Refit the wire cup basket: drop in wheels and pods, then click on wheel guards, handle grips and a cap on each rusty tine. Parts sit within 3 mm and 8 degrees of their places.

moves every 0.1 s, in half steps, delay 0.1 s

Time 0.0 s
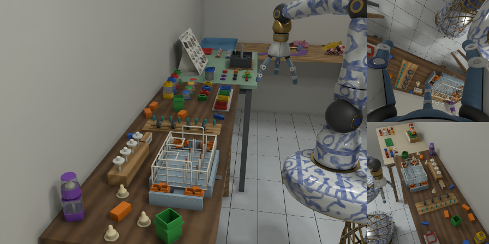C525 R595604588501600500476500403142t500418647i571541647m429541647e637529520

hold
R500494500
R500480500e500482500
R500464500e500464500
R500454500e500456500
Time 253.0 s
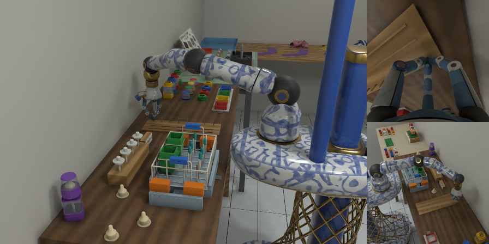C525 R462662629500600500467500594007t500488647i510506646m492505647e512581567

R508414470
R522422437
R534440402t500509495i490494494m511492493
R541462382t500511495i489493494m512491492e518412386
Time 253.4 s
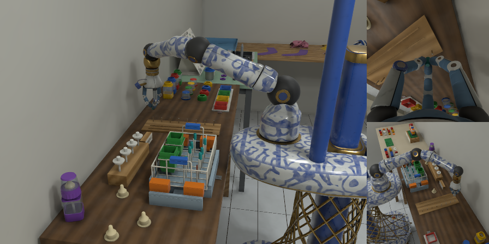C525 R465644619499600500467499594007t500488647i510506646m492506647e515561553

R544476379t500512494i488493493m514490491e525428389
R542482375
R543484374m513490491
R544484376
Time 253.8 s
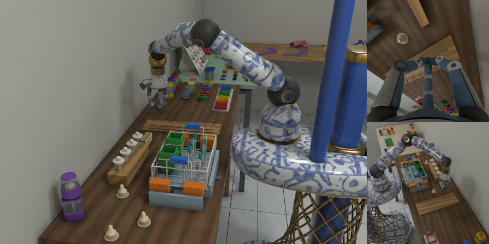C525 R473639596499600500467499594006t500488647i510506646m492506647e520549535

R544482379
R543482377e565456424
R543484374
R542484375500500496500
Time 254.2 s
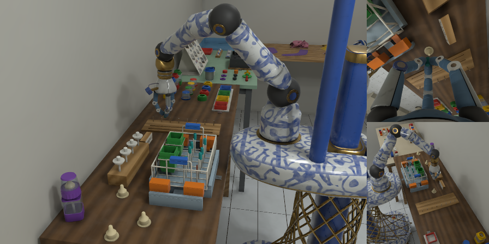C525 R483635566498600500467499594006t500488647i510506646m492506647e538535513

R543482377
R544482376
R544482379e581474461
R542484380e578480467
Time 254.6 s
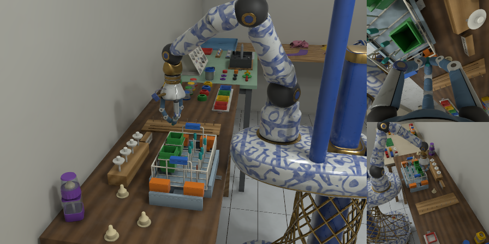C525 R492631539500600501467499594006t500488647i510506646m492506647e556527504

R543484377e576484475
R544482379e571488480
R544482379e567492480
R544488379e559500478
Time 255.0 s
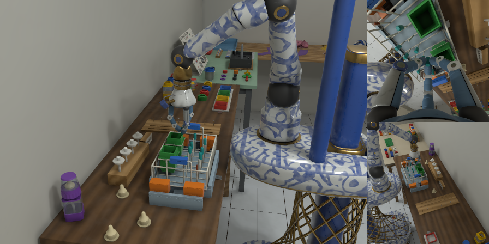C525 R500628516500600501467499595006t500488647i510506646m492506647e569525500

R541496382e550506474
R535518400e530514467
R526542425e509520460
R513550458t501512493i489494494m513489491
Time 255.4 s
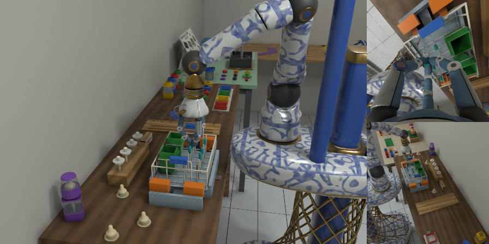C525 R509628491500600501467499595006t500488647i510506646m492506647e580526493

R503546485
R500528500
hold
hold
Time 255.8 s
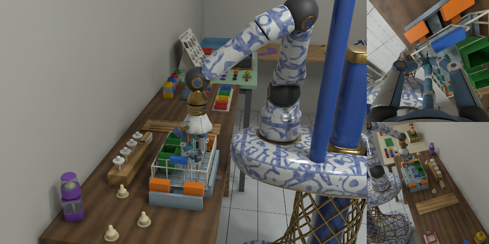C525 R510637486500600500467500595006t500488646i510506646m492505647e578530488

hold
hold
R501508497
R501520497501500497500
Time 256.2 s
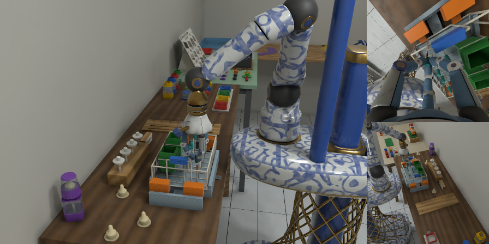C525 R510638486500600500467500594006t500488646i510506646m492505647e578529488

R501526497
R500524500
R501514502
hold
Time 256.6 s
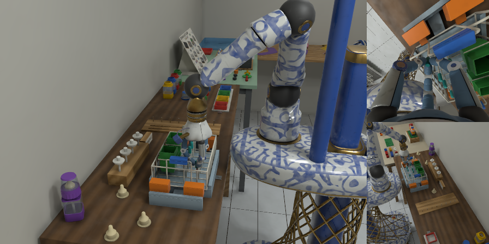C525 R511643485501600501467500594006t500488646i510506646m492505647e575532485

R500500500
hold
Rt501509495i492495496m510491493
Rt500503499i497498499m503497498
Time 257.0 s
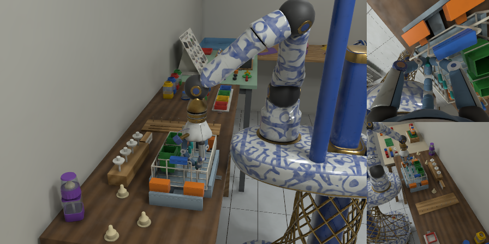C525 R511643485501600500467500594006t500488646i510506646m492506647e575532485

Rt500499500i501500500m499500500
Rt500499500i501501500m499501500
Rt500498499i501501499m499501499
Rt500498499i502501499m498501499
